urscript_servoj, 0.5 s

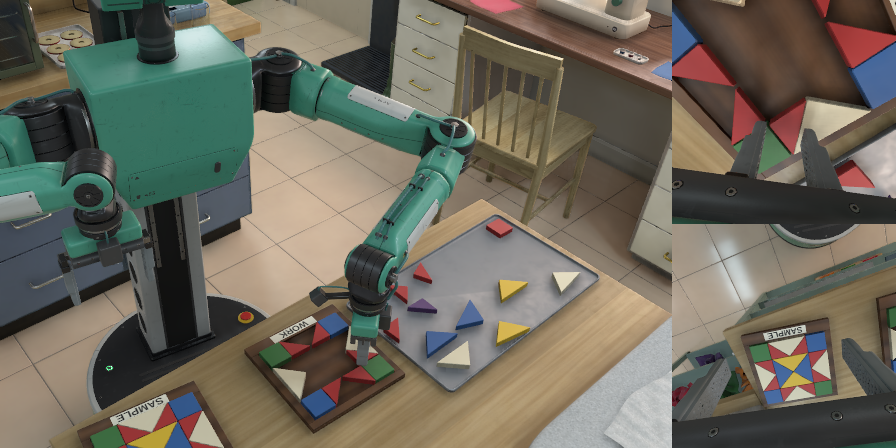R joints 105 56 -86 126 -74 98 -109, 443 -234 1041, 0 0 -100, 0 100 0, 110. L joints 81 38 -93 98 81 -82 113, 598 167 821, 1 -1 -100, -79 61 -1, 35. Torso joints 572. Base. Camera 1350 -375 1853, -67 41 -62, 50 86 4
servoj([1.8301, 0.9850, -1.5076, 2.1938, -1.2908, 1.7107, -1.9082]) # right
rq_move(0) # right
servoj([1.4153, 0.6566, -1.6191, 1.7027, 1.4206, -1.4347, 1.9708]) # left
rq_move(174) # left
set_torso([0.572])
set_base([0.000, 0.000, 0.0000])

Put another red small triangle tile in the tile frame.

servoj([1.8292, 0.9848, -1.5083, 2.1947, -1.2922, 1.7097, -1.9075]) # right
servoj([1.4677, 0.7896, -1.6148, 1.8366, 1.4631, -1.4662, 1.7889]) # left
rq_move(160) # left
set_base([0.000, 0.000, -0.0001])
